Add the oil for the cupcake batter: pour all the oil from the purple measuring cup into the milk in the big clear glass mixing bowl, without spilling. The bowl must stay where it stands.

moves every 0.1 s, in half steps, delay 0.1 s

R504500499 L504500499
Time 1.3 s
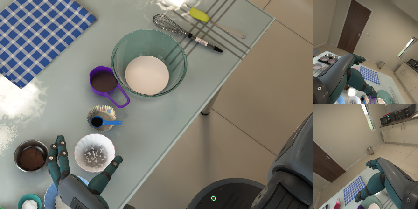C566 R558725440411545496496500600096t515488623i521606624m504606625r487607622l472604602e642750444 L488740328516537591596516476096t515512623i521394624m504394625r487393622l472396602e540780259

L502506506503502501500
L500518515503506501500
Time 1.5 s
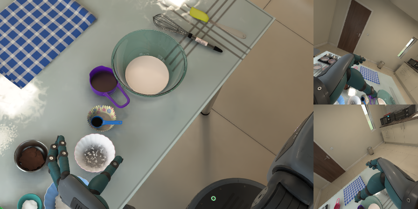C566 R558725440411545496496500600096t515488623i521606624m504606625r487607622l472604602e642750444 L488741328516537591596516476096t515512623i521394624m504394625r487393622l472396602e540780259

L499536532505510503500
L499552551508514504500
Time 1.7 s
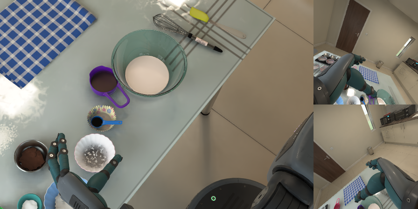C566 R558725440411545496496500600096t515488623i521606624m504606625r487607622l472604602e642750444 L487745332520536591595517473096t515512623i521394624m504394625r487393622l472396602e541783261

L500560569506516505500
L499560578504514505500
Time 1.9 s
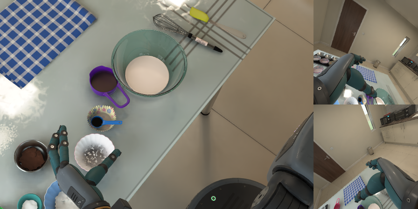C566 R558725440411545496496500600096t515488623i521606624m504606625r487607622l472604602e642750444 L487751339525534591592520467096t515512623i521394624m504394625r487393622l472396602e541787265

L499558584498512507500
L499558586492510509500
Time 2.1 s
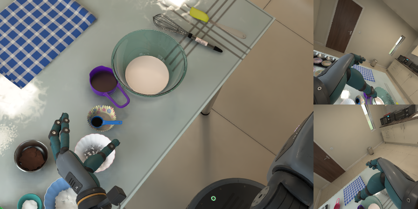C566 R558725440411545496496500600096t515488623i521606624m504606625r487607622l472604602e642750444 L487758349529535589590522462096t515512623i521394624m504394625r487393622l472396602e539789268

L499554586488510510500
L498548589484510509500
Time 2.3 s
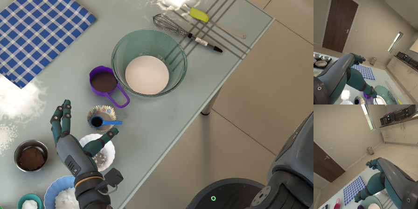C566 R558725440411545496496500600096t515488623i521606624m504606625r487607622l472604602e642750444 L486764358531540586588523458096t515512623i521394624m504394625r487393622l472396602e537790273

L499540592481510508500
L500532596480508508500
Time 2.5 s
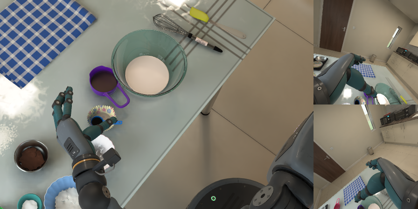C566 R558725440411545496496500600096t515488623i521606624m504606625r487607622l472604602e642750444 L486769368534546582585522452096t515512623i521394624m504394625r487393622l472396602e532789279

L500536596480508508500
L501546590477508507500
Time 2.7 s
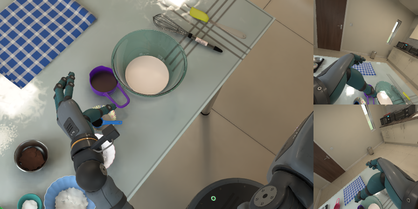C566 R558725440411545496496500600096t515488623i521606624m504606625r487607622l472604602e642750444 L486774379536553577582521447096t515512623i521394624m504394625r487393622l472396602e528787287

L501560579477508507500
L503574564478506509500
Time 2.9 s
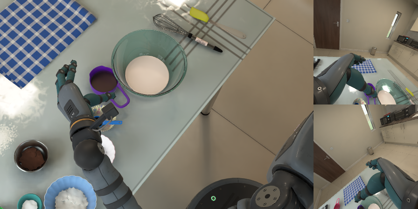C566 R558725440411545496496500600096t515488623i521606624m504606625r487607622l472604602e642750444 L486780388537561570580518443096t515512623i521394624m504394625r487393622l472396602e526787294

L504586553480504510500
L502588546484502509500
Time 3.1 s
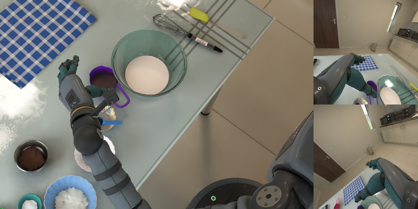C566 R559725440411545496496500600096t515488623i521606624m504606625r487607622l472604602e642750444 L486790394536567564578516440096t515512623i521394624m504394625r487393622l472396602e526788300

L502592539485502511500
L505594536485500511500
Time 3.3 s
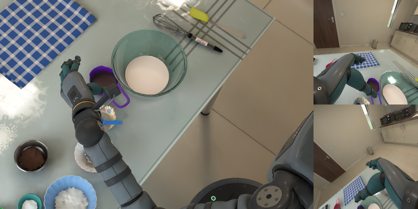C566 R559725440411545496496500600096t515488623i521606624m504606625r487607622l472604602e642750444 L486801399534572560577515438096t515512623i521394624m504394625r487393622l472396602e527790304

L509592531486500510500
L510586524491500511500
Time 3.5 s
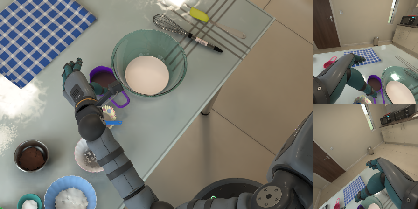C566 R559725440411545496496500600096t515488623i521606624m504606625r487607622l472604602e642750444 L486811402532577556576514437096t515512623i521394624m504394625r487393622l472396602e529792307

L509570516493500511500
R501498497 L509552510494498508500
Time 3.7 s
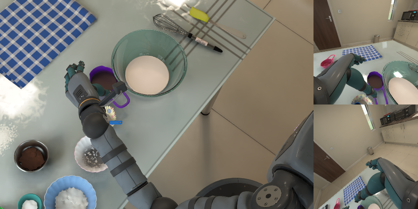C566 R559725440411545496496500600096t515488623i521606624m504606625r487607622l472604602e642750444 L487820404529579553575515436096t515512623i521394624m504394625r487393622l472396602e531794309

L506528505497498505500
L504512501
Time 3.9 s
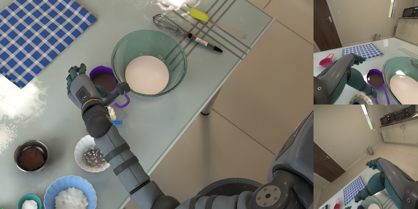C566 R559725440411545496496500600096t515488623i521606624m504606625r487607622l472604602e642750444 L488823405527581552575516436096t515512623i521394624m504394625r487393622l472396602e532795310

hold
hold
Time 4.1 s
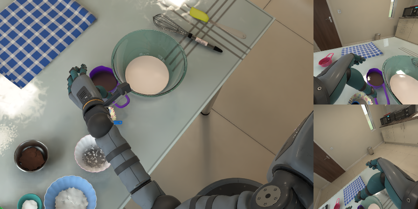C566 R559725440411545496496500600096t515488623i521606624m504606625r487607622l472604602e642750444 L488824405527581552575516436096t515512623i521394624m504394625r487393622l472396602e532795310

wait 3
L503496495
hold
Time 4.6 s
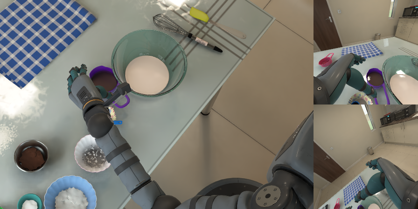C566 R559725440411545496496500600096t515488623i521606624m504606625r487607622l472604602e642750444 L488824405527581552575516436096t515512623i521394624m504394625r487393622l472396602e532795310

hold
hold
L502512506
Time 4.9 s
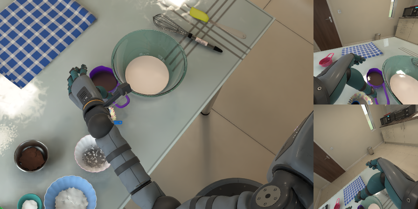C566 R559725440411545496496500600096t515488623i521606624m504606625r487607622l472604602e642750444 L488823405527581552576516436096t515512623i521394624m504394625r487393622l472396602e532795310

L504526513
L508542520498502501500
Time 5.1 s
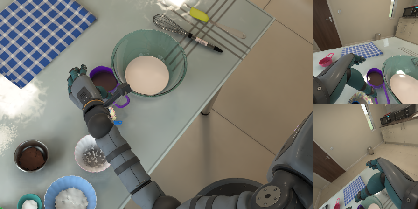C566 R559725440411545496496500600096t515488623i521606624m504606625r487607622l472604602e642750444 L488825406527581553576516437096t515512623i521394624m504394625r487393622l472396602e532795310

L510552526
L513550527
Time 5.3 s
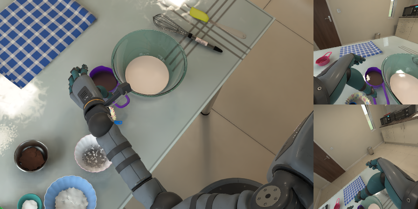C566 R559725440411545496496500600096t515488623i521606624m504606625r487607622l472604602e642750444 L488829408527581552575516436096t515512623i521394624m504394625r487393622l472396602e533796313

L515542522500500500500
L514534519
